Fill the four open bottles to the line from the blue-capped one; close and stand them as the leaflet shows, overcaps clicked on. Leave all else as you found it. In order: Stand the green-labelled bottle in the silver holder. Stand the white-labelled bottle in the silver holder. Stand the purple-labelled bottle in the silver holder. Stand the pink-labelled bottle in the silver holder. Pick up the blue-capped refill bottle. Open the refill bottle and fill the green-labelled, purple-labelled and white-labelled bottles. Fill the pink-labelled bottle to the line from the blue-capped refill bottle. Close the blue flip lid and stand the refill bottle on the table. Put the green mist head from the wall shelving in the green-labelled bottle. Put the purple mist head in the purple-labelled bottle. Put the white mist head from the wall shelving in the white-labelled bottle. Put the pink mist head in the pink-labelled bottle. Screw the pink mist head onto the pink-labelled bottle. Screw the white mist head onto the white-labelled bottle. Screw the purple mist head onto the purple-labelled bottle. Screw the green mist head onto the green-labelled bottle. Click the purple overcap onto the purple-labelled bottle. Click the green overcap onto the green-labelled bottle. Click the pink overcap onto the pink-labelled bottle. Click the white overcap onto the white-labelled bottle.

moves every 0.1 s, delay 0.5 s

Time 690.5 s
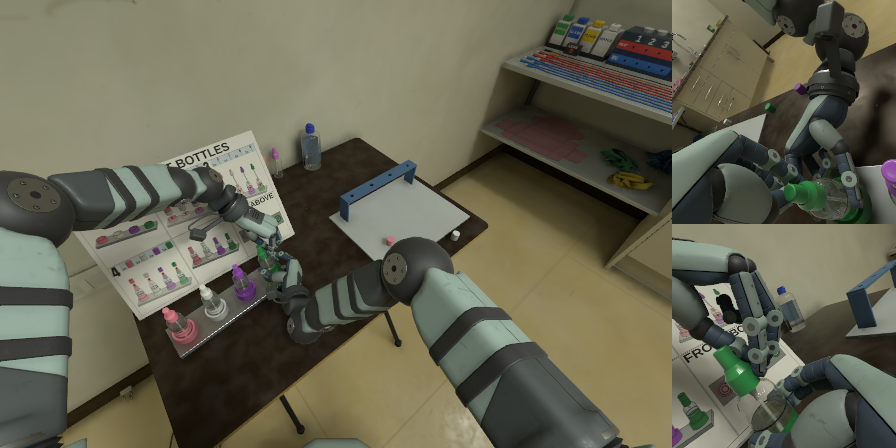C548 R455650354416525548549499587025t513517605i521554605m506556605r492537547e524582303 L457638354500600499400500509000t509458601i520456605m502455605r492464547e417553300 E500548

hold
hold
hold
hold
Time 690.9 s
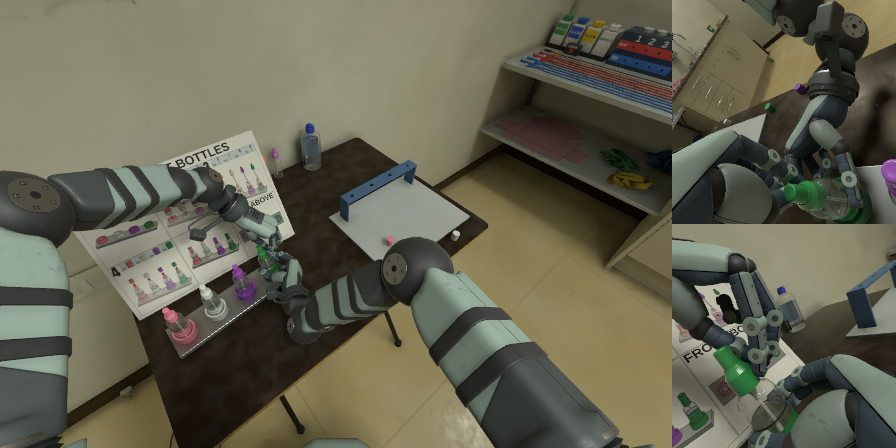C548 R455650354416525548549499587025t513517605i521554605m506556605r492537547e524582303 L457638354500600499400500509000t509458601i520456605m502455605r492464547e417553300 E500548

hold
hold
hold
hold
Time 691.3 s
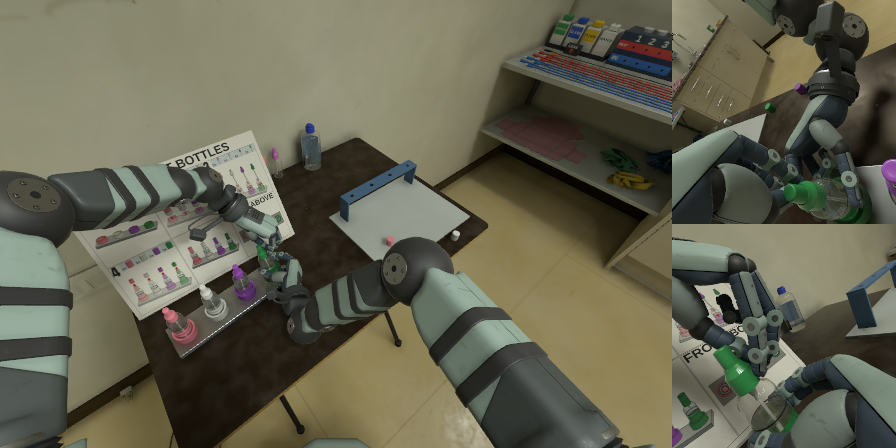C548 R455650354416525548549499587025t514517605i519555605m506556605r492537547e524582303 L457638354500600499400500509000t509458601i520456605m502455605r492464547e417553300 E500548

hold
hold
Ri499491498m498487495
hold
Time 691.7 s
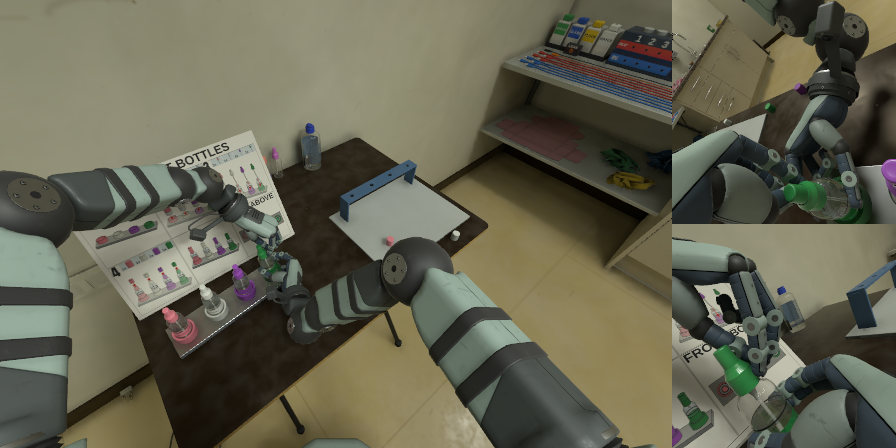C548 R455650354416525548549499587025t514517605i519555605m506556605r492537547e524582303 L457638354500600499400500509000t509458601i520456605m502455605r492464547e417553300 E500548

hold
Rt510532488m500489495
Rt509531489m500489496
hold
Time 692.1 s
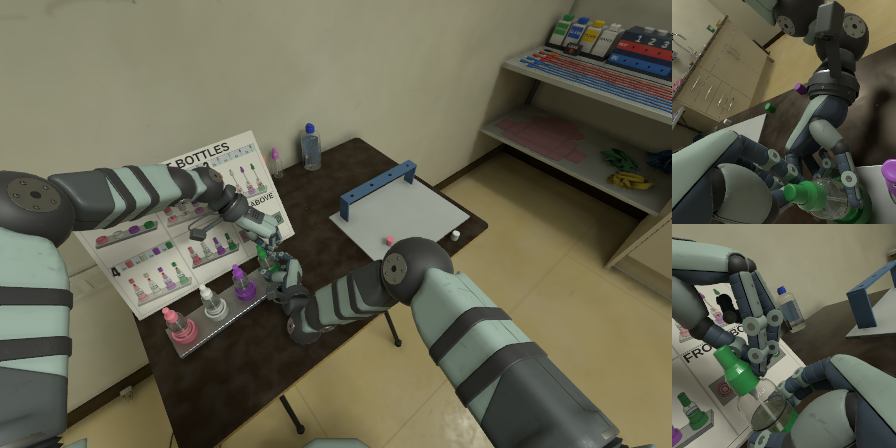C548 R455650354416525548549499587025t514517605i519555605m506556605r492537547e524582303 L457638354500600499400500509000t509458601i520456605m502455605r492464547e417553300 E500548

Rt509529490i499492498m499490496
hold
Rt508528491i499493498
hold
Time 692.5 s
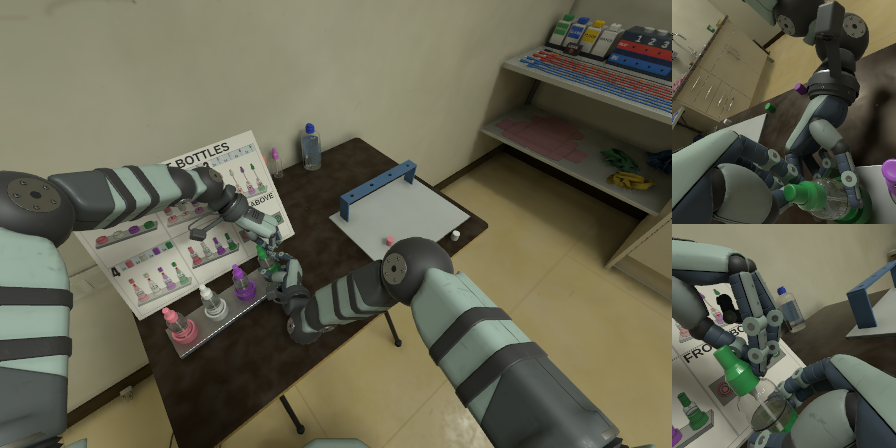C548 R455650354416525548549499587025t514517605i519554606m504556605r492537547e524582303 L457638354500600499400500509000t509458601i520456605m502455605r492464547e417553300 E500548

Rm500491497
hold
hold
hold
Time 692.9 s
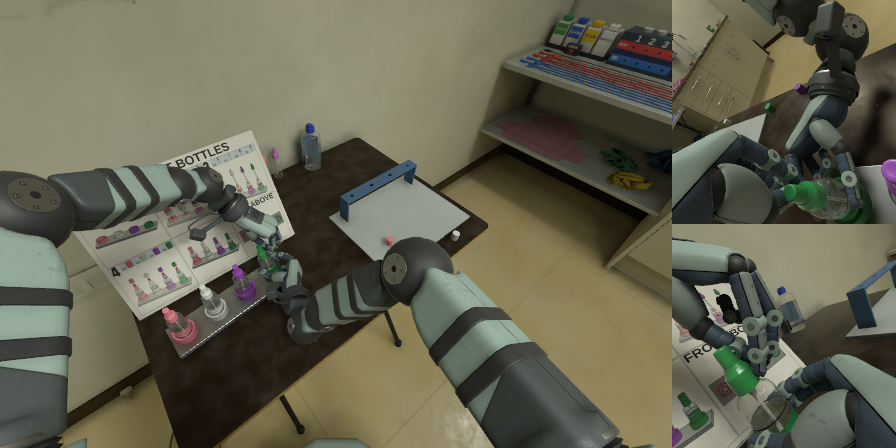C548 R455650354416525548549499587025t514517605i519555606m504556605r492537547e524582303 L457638354500600499400500509000t509458601i520456605m502455605r492464547e417553300 E500548

hold
Rt508527492
hold
hold
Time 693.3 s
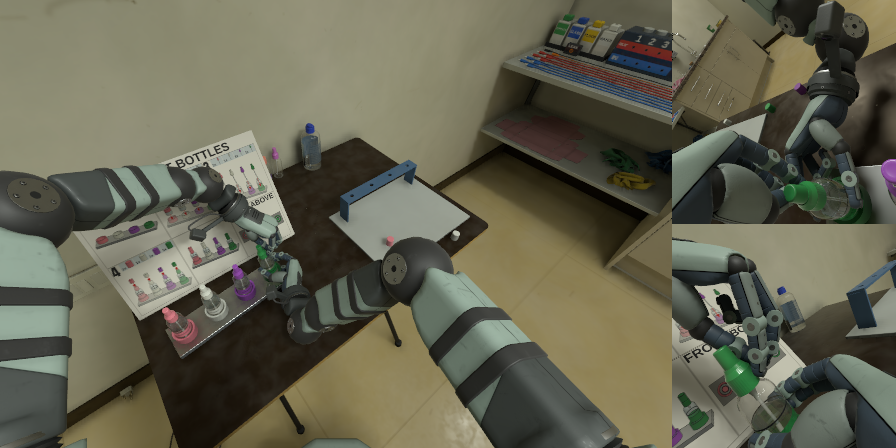C548 R455650354416525548549499587025t513517605i519555606m504556605r492537547e524582303 L457638354500600499400500509000t509458601i520456605m502455605r492464547e417553300 E500548

hold
hold
hold
hold
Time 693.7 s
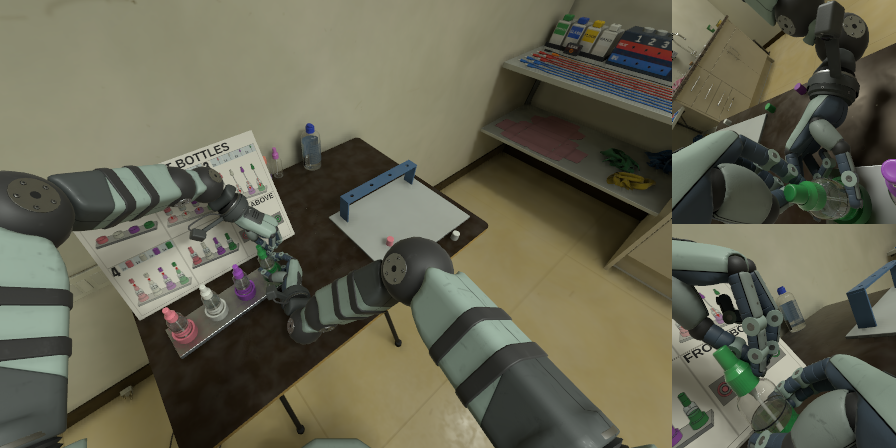C548 R455650354416525548549499587025t513517605i519555606m504556605r492537547e524582303 L457638354500600499400500509000t509458601i520456605m502455605r492464547e417553300 E500548

hold
hold
hold
R501499499500500500500 L501499499500500500500
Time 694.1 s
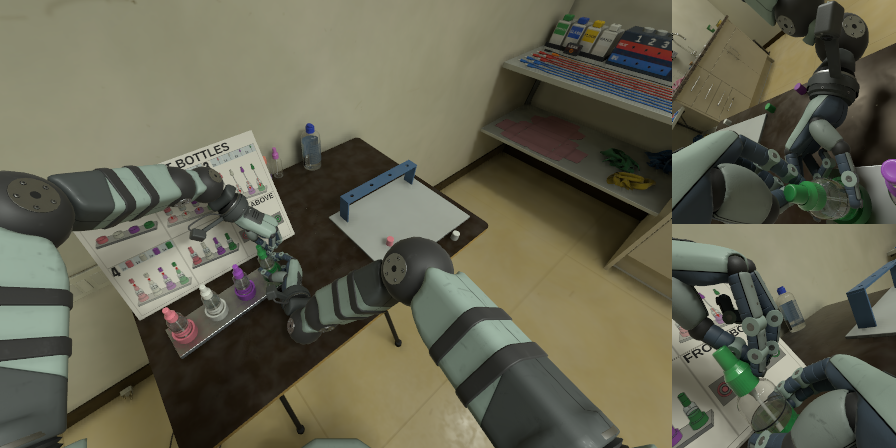C548 R455650354416525548549499587025t513517605i519555606m504556605r492537547e524582303 L457638354500600499400500509000t509458601i520456605m502455605r492464547e417553300 E500548

hold
Li497511495
Lt504490495
R501499499500500500500 L501499499
